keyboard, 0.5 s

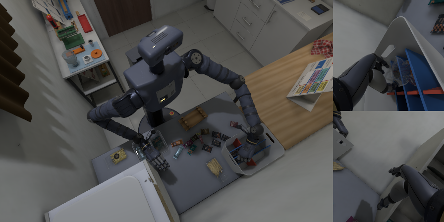R -55 1114 141, 51 62 -60, 47 -78 -40, 96, tips 15 -12 123, 21 106 124, 4 106 125, -13 107 122, -28 104 102. L 455 1135 172, 26 89 -36, 73 6 68, 34, tips 15 -13 124, 15 -80 125, 6 -44 74, -10 -40 66, -22 -40 59. Base. Camera 1274, -3 91 41, 100 3 0

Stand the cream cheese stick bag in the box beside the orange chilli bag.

L> r12 x1 little 1 0 1
